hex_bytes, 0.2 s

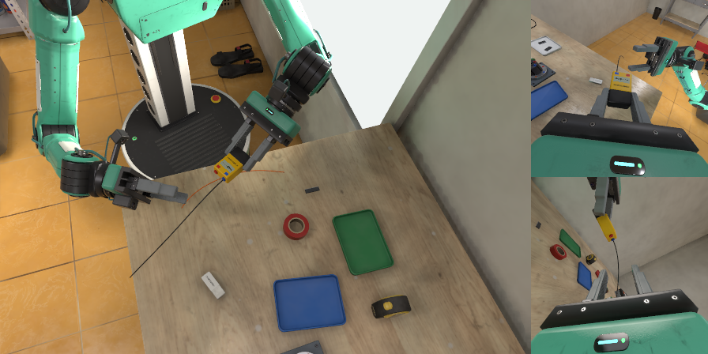R -127 645 305, 96 -15 -25, -20 -96 -21, 45. L -7 624 380, -58 54 -61, -72 0 69, 39. Camera 854, 6 88 48, 100 -7 0

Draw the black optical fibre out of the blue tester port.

8138067FB80080080096A800800800800800800BB7
